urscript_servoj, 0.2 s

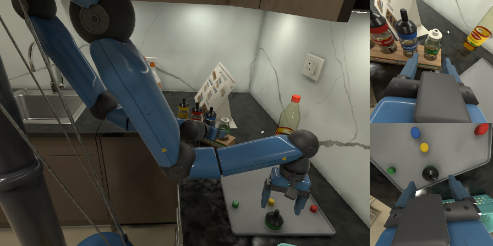R joints 43 18 89 0 -107 -75, 420 -528 82, 0 0 -100, 53 -85 0, 85. L joints -54 23 64 -65 -63 81, 571 -154 116, 90 13 -41, 14 -99 0, 64. Torso joints 776. Base. Camera -138 -650 616, 63 61 -48, 71 -70 5
servoj([0.7444, 0.3131, 1.5596, 0.0020, -1.8698, -1.3056]) # right
rq_move(24) # right
servoj([-0.9428, 0.4054, 1.1108, -1.1273, -1.1051, 1.4159]) # left
rq_move(81) # left
set_torso([0.776])
set_base([0.000, 0.000, 0.0000])

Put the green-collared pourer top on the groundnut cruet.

servoj([0.7428, 0.2996, 1.5145, 0.0020, -1.8113, -1.3040]) # right
servoj([-0.9428, 0.4059, 1.1100, -1.1273, -1.1050, 1.4161]) # left
set_base([0.000, 0.000, -0.0003])
